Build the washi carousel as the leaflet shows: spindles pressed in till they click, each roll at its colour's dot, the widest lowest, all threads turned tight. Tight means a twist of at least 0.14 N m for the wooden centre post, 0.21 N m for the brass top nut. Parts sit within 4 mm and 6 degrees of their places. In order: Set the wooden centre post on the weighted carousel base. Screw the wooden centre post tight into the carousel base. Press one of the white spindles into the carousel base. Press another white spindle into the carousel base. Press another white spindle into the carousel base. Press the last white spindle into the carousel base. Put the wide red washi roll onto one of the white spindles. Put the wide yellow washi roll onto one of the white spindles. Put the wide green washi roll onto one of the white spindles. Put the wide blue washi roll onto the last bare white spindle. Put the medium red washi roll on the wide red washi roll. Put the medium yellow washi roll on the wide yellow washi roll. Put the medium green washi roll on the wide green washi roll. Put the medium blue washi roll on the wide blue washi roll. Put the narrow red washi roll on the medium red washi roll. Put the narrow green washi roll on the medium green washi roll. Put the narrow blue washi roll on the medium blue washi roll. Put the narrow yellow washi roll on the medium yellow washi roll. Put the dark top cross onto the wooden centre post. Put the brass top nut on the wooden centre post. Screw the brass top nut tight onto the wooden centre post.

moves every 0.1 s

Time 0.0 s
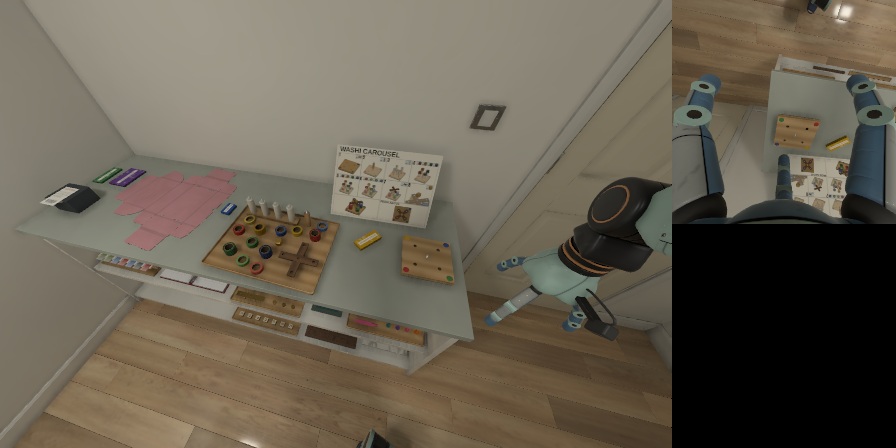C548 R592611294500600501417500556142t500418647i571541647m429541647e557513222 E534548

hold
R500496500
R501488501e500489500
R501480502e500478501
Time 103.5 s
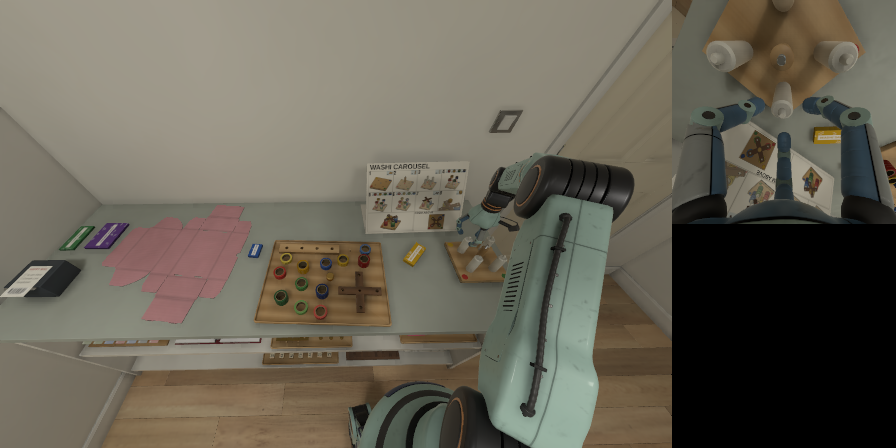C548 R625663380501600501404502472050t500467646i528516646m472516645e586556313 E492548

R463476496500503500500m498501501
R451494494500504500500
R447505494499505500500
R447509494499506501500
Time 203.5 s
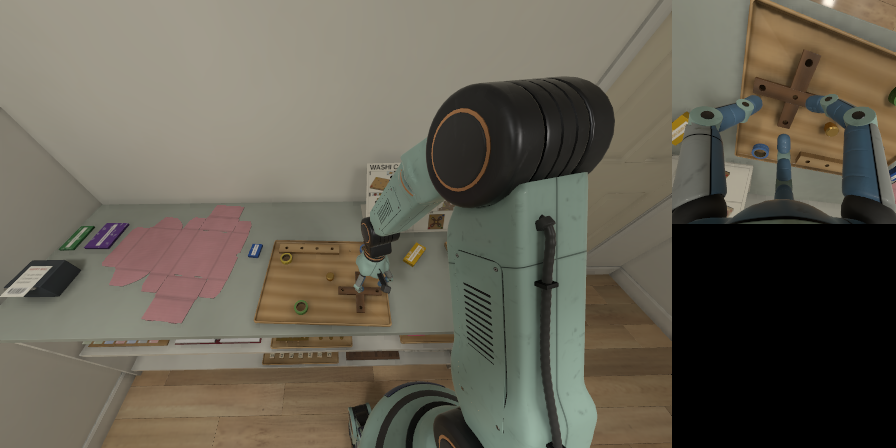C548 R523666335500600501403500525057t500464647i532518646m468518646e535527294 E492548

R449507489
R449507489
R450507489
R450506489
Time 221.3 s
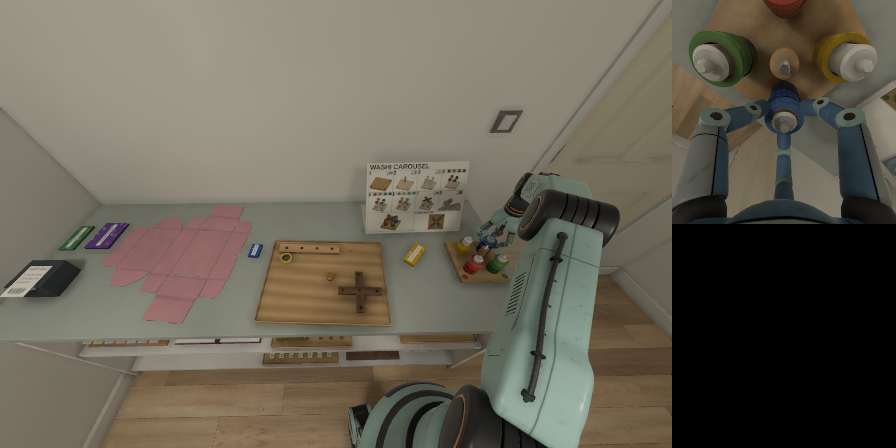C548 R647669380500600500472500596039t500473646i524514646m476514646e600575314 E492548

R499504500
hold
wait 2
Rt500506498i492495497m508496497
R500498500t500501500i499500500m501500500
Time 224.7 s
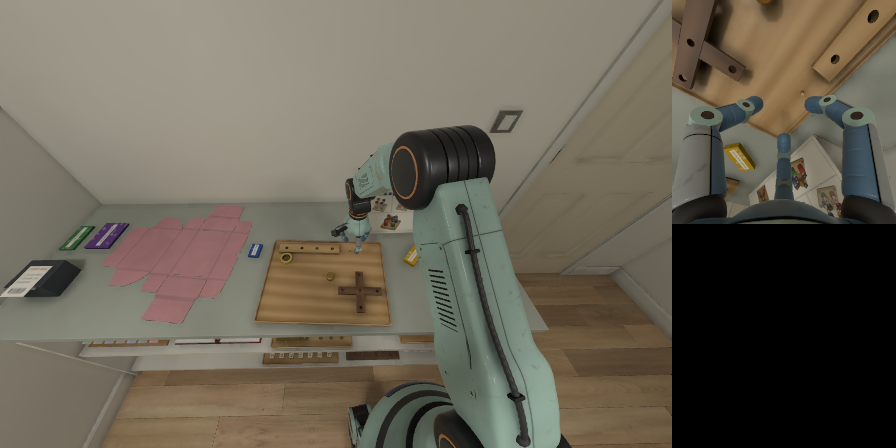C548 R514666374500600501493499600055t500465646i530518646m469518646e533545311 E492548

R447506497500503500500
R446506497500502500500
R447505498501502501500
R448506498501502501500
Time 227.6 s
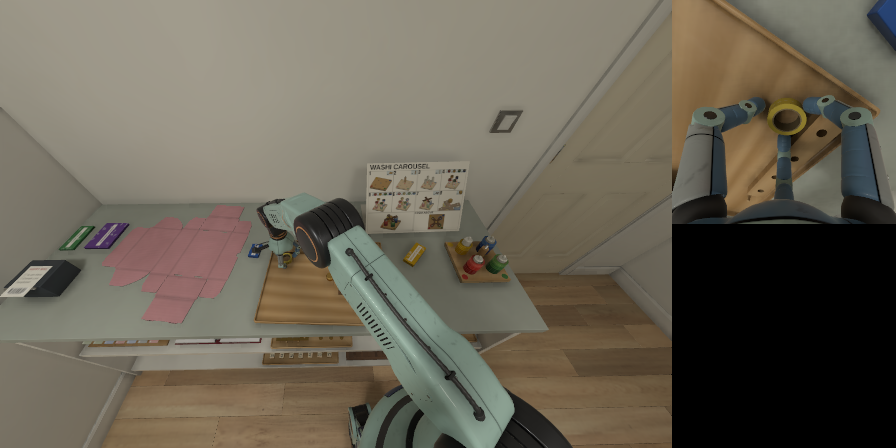C548 R449687371500600501501499600051t500467646i529517646m471517646e496579312 E492548

Rt500505500i496498500m504497500
Rt500505500i496498500m504497500
Rt500505500i496498500m504497500
Rt500502499i497498499m504498499
Rt500507497i490494496m510494496
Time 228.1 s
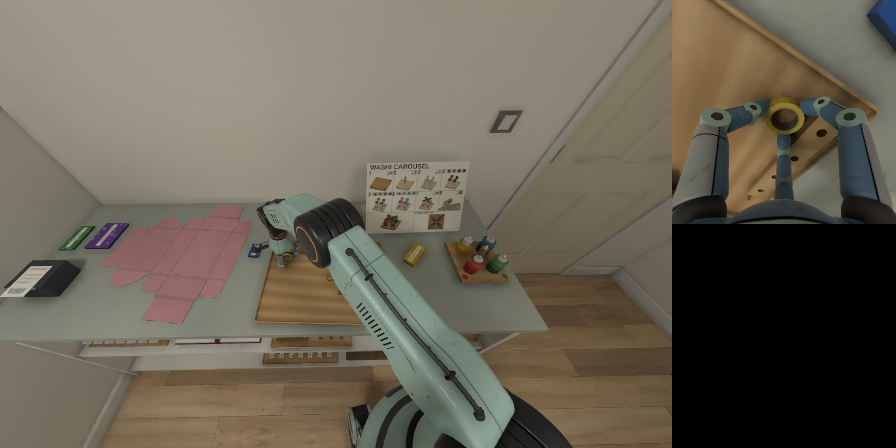C548 R449686371500600501501499600042t500472647i525515647m474515647e496579312 E492548

Rt500512495i484491493m516491493
Rt500513495i484491493m517491493
R500498500m516491493
R500488500
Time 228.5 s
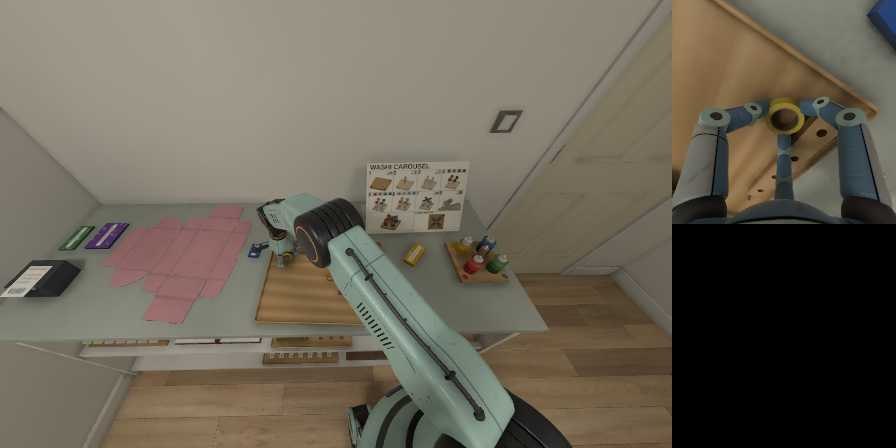C548 R449686371500600501501499600039t500473646i524514646m476514646e496579312 E492548

R503477501
R515470501500501500500
R530468501
R542474502499501500500
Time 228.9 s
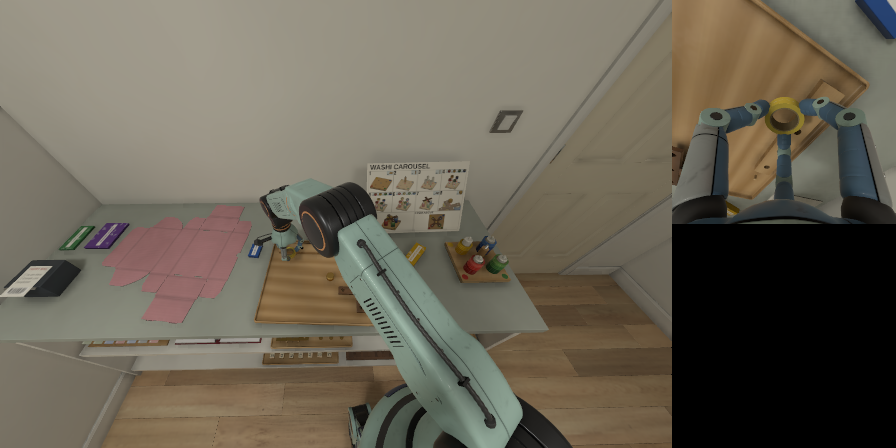C548 R456674371499600502502498600039t500473646i524514646m476514646e501567311 E492548

R550483503
R554490503499502499500
R555492503500502499500
R553493502500502500500
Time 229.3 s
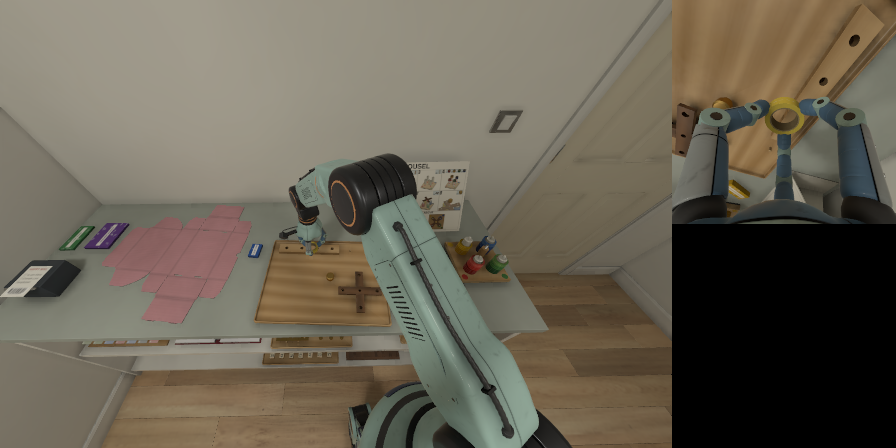C548 R479669372499600501505499600039t500473646i524514646m476514646e513554311 E492548

R554493502
R555494502500502499500
R554494503500503499500
R553494503
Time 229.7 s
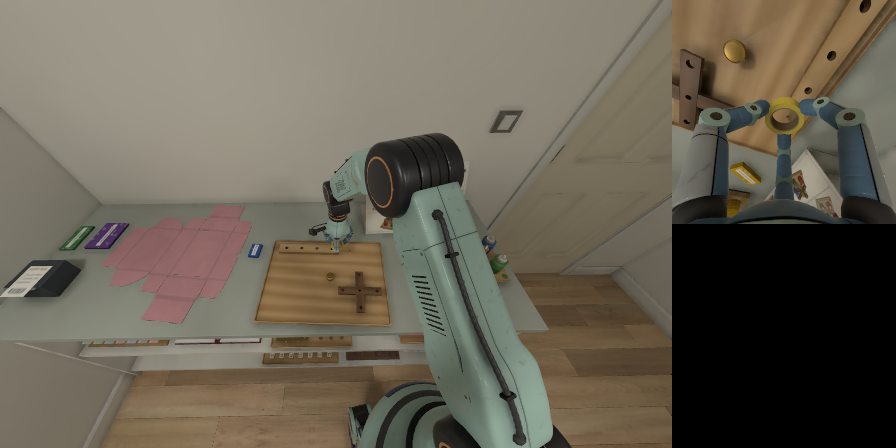C548 R503666373499600502508499600039t500473646i524514646m476514646e526547311 E492548

R554494503499502499500
R554494502499503499500
R554494502500503499500
R553493503500502500500
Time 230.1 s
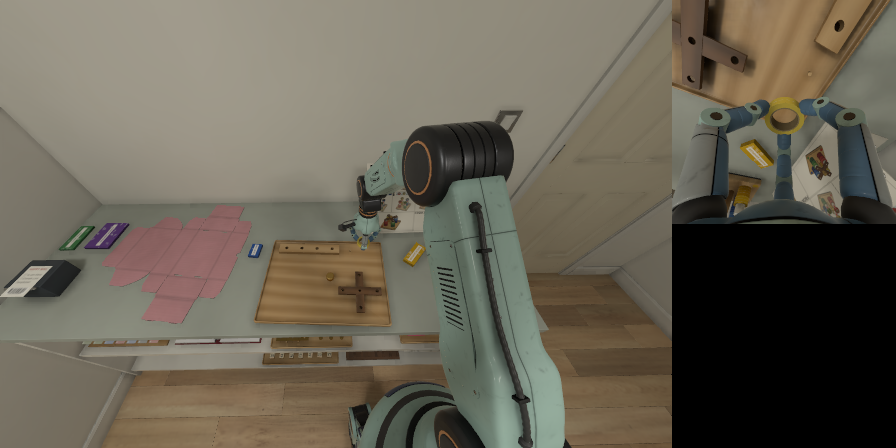C548 R527663375500600501512499599039t500473646i524514646m476514646e538543310 E492548

R554494502500502500500
R555494503500503499500
R554494503500503499500
R554494503500502499500
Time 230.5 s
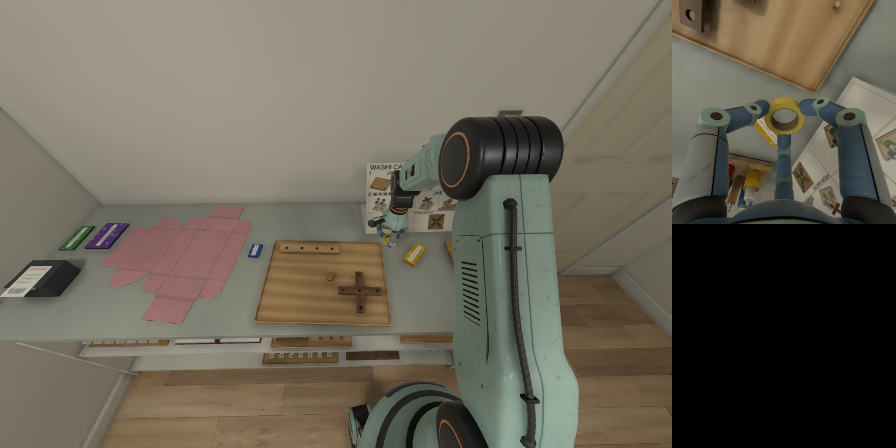C548 R551661376499600501515499599039t500473646i524514646m476514646e550541310 E492548

R554494503500502499500
R554494503500503499500
R554494502
R554494503500502500500
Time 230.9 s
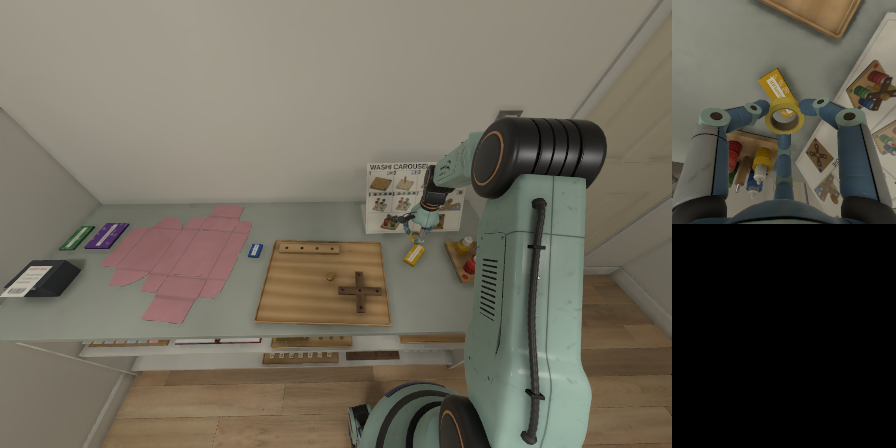C548 R575658377500600501518499598039t500473646i524514646m476514646e562541310 E492548

R554494503500502500500
R554494503500502499500
R554495502500502499500
R553495502500502499500
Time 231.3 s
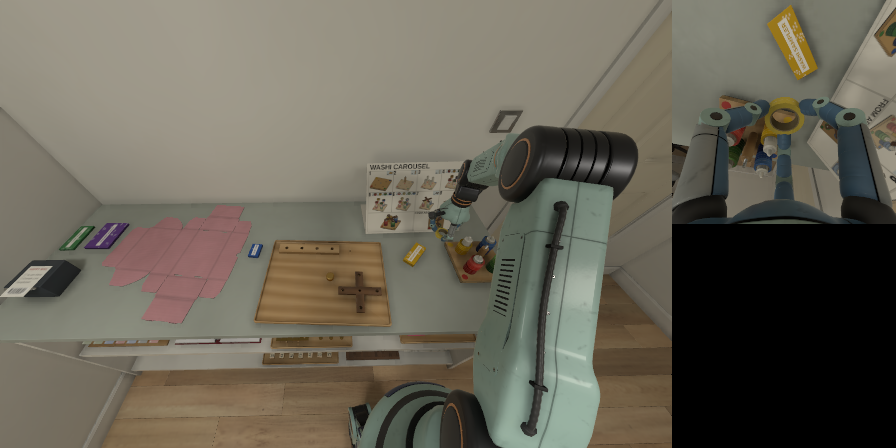C548 R596656378500600501521499598039t500473646i524514646m476514646e573545310 E492548

R554496503500502499500
R550500503
R544505502500501500500
R530510501
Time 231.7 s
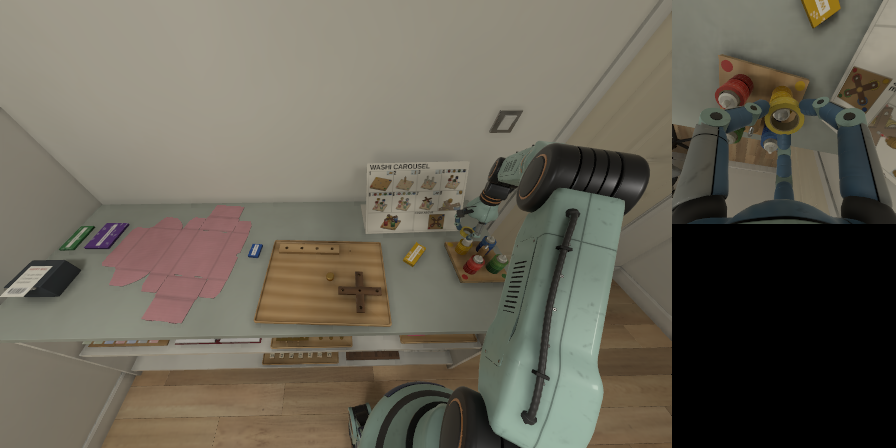C548 R621655379500600501523499597039t500473646i524514646m476514646e585552311 E492548

R516512501
R507508501
hold
hold
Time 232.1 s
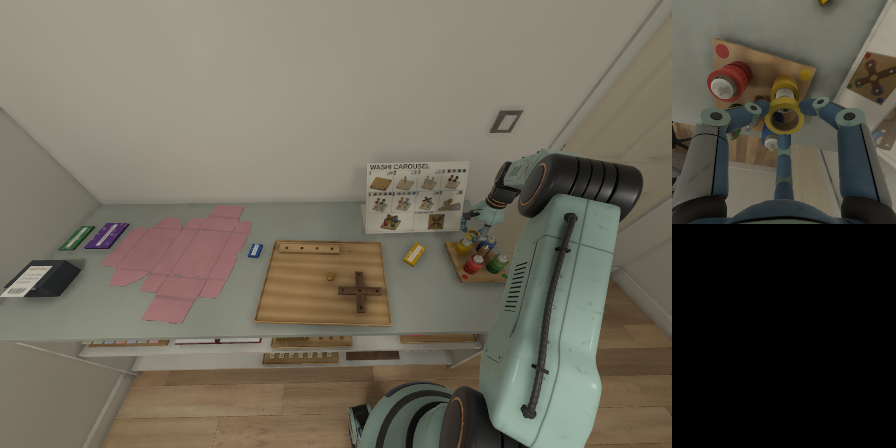C548 R626658379500600501524499597039t500473646i524514646m476514646e587556312 E492548

R499500500
R499502500
R499510500
R499518501501500499500
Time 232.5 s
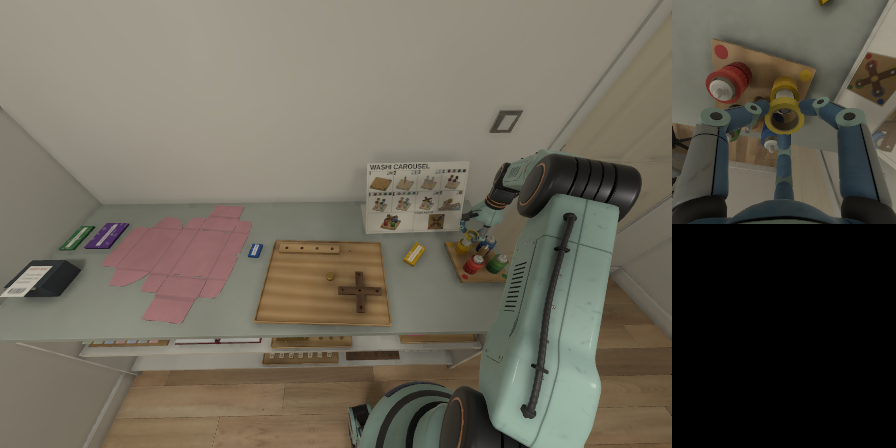C547 R626660379500600501524499597039t500473646i524514646m476514646e587557312 E492548

R500522501
R500522500
R500516500i484492493m515490493
R500509500
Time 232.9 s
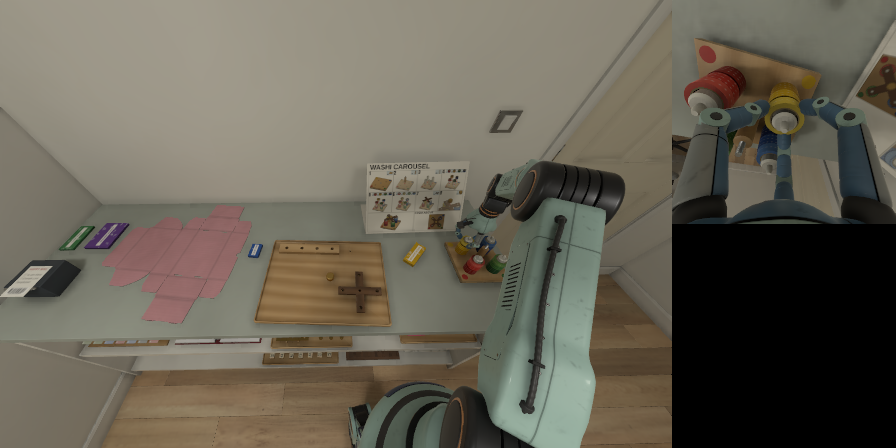C548 R625669380501600502524498597039t500473646i524514646m476514646e588561314 E492548

R500504500
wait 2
R500500500t500509497i488494495m512493495
R500499500t500503499i496498499m504498499
R500496500t500499500i501500500m499500500
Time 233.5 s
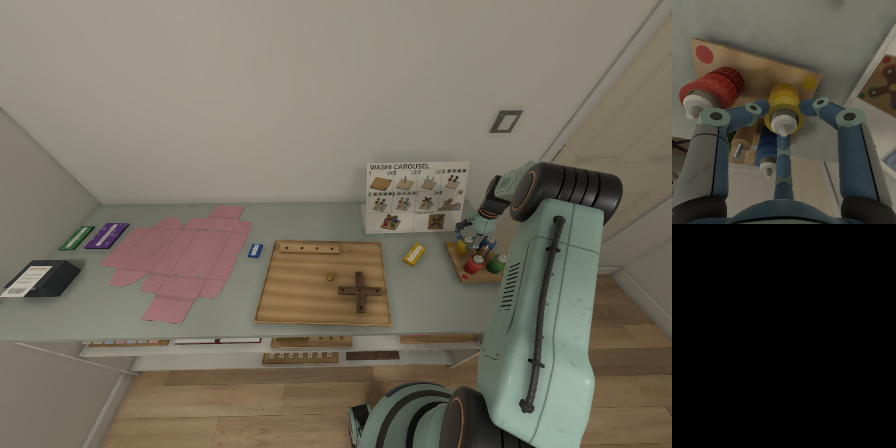C548 R625670380501600502524498597040t500473646i524514646m475514646e588561315 E492548

R500492500t500497500i503501500m497501500
R500483500t500495500i504502500m496502500
R498475499t500482500i515509500m486509500
R487470494t500472500i524514500m477514500
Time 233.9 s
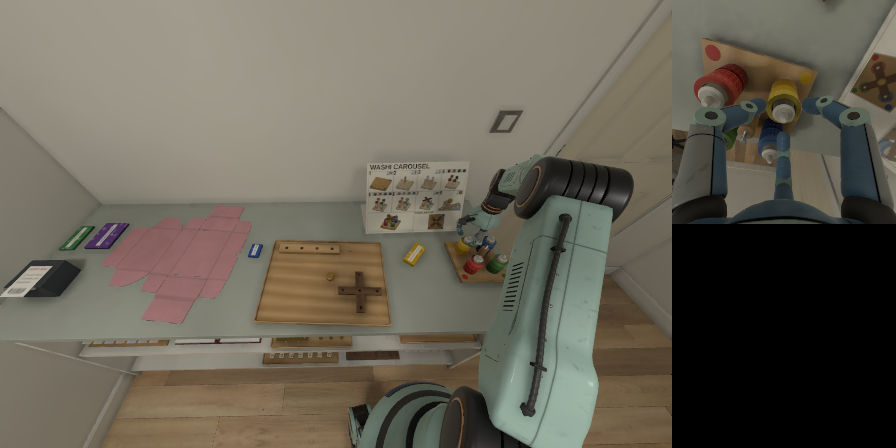C548 R625663379501600502524498597054t500465647i530517646m470517647e587557313 E492548

R474472489500498501500t500466500i530517500m471518500
R462482484499496501500
R455496480499496500500m488507499
R452503479499495500500
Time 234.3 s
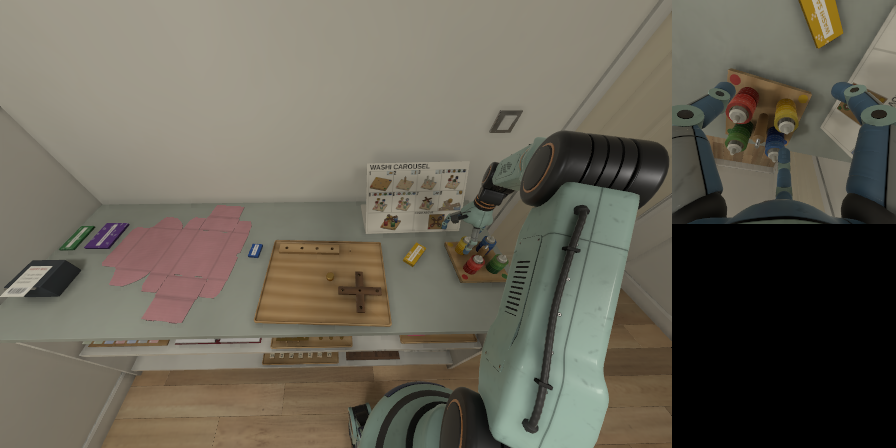C547 R610655373501600502520498598119t500432647i558533647m442534647e578544307 E492548

R452506479499494500500
R452508479500494501500
R452508479500494501500
R454507479499493500500
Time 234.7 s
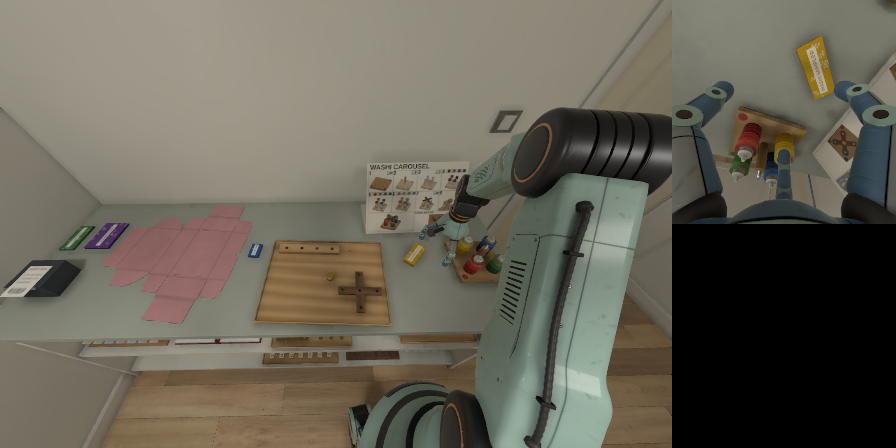C548 R589658364501600502511498599121t500431647i559534646m441534647e568536303 E492548

R454507480499493500500
R453507480499493501500
R452508479499493501500
R452508479500493501500
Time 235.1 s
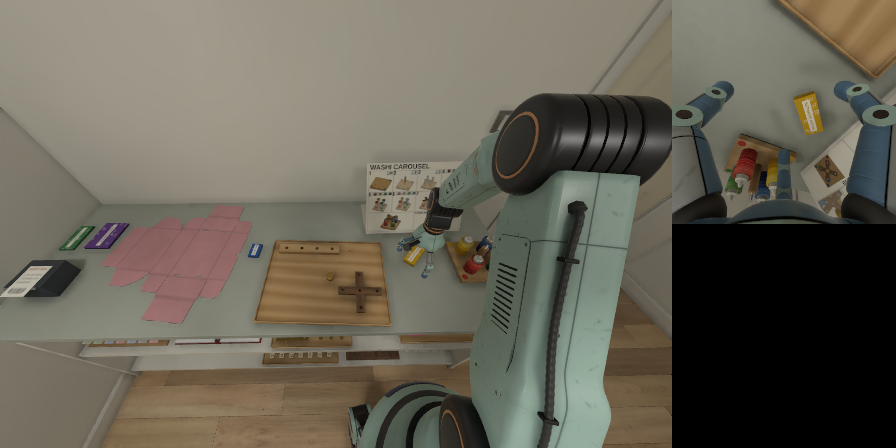C548 R568662355501600501500499600121t500431647i559534646m441534647e558532300 E492548

R453508479500493501500
R453507479500493501500
R454507479499493501500
R453507479499493500500
